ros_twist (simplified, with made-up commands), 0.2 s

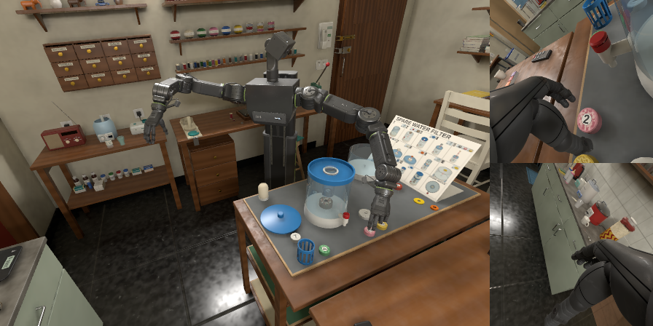R 612 -354 1133, 1 0 -100, 100 0 1, 81, tips 13 -10 103, 18 89 104, 3 90 105, -11 90 102, -24 88 86. L 526 563 827, 0 0 -100, -99 12 0, 58, tips 13 -4 105, 20 -75 106, 5 -75 105, -8 -34 55, -18 -33 50. Base. Camera 1368 412 1570, -78 -36 -52, -39 92 -7

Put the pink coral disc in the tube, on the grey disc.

right_twist: {linear: {x: -0.001, y: 0.001, z: 0.002}, angular: {x: 0.00, y: 0.00, z: 0.00}}
right_gripper: {position: 0.081}
right_thumb: {thumb_x: 0.000, thumb_y: 0.000, thumb_z: 0.000}
right_index: {index_x: 0.000, index_y: 0.000, index_z: 0.000}
right_middle: {middle_x: 0.000, middle_y: 0.000, middle_z: 0.000}
right_ring: {ring_x: 0.000, ring_y: 0.000, ring_z: 0.000}
right_little: {little_x: 0.000, little_y: 0.000, little_z: 0.000}
left_twist: {linear: {x: -0.001, y: -0.004, z: -0.001}, angular: {x: -0.01, y: -0.03, z: 0.01}}
left_gripper: {position: 0.059}
left_thumb: {thumb_x: 0.000, thumb_y: 0.000, thumb_z: 0.000}
left_index: {index_x: 0.000, index_y: 0.000, index_z: 0.000}
left_middle: {middle_x: 0.000, middle_y: 0.000, middle_z: 0.000}
left_ring: {ring_x: 0.000, ring_y: 0.000, ring_z: 0.000}
left_little: {little_x: 0.000, little_y: 0.000, little_z: 0.000}
cmd_vel: {linear: {x: 0.000, y: 0.000}, angular: {z: 0.00}}
